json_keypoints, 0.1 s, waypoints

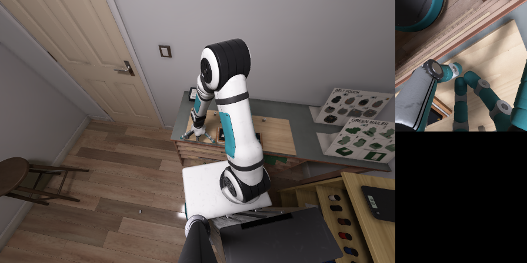R 440 94 918, 0 1 -100, 95 -30 0, 7, tips 0 -11 147, 113 -36 129, 7 9 147, -8 10 147, -112 -36 129. Base. Head -10 60. Camera 9 174 1748, 49 -9 -87, -17 -98 0
{"arm": {"points": [440.6, 93.0, 1038.2, 427.3, 97.8, 918.3, 453.3, 89.5, 918.1], "thumb": [0.0, -11.3, 146.7], "index": [112.6, -36.3, 129.3], "middle": [7.2, 9.1, 147.2], "ring": [-7.5, 9.5, 147.1], "little": [-112.2, -36.3, 129.5]}, "base": [0.0, 0.0, 0.000], "head": [-0.175, 1.046]}

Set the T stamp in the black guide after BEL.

{"arm": {"points": [440.4, 94.8, 1038.7, 427.6, 98.5, 918.7, 452.9, 90.8, 918.7], "thumb": [0.0, -11.8, 147.1], "index": [113.0, -36.2, 129.0], "middle": [6.5, 9.0, 147.0], "ring": [-6.6, 9.7, 145.8], "little": [-112.6, -36.3, 129.2]}, "base": [1.5, 69.7, 0.242], "head": [-0.177, 1.046]}
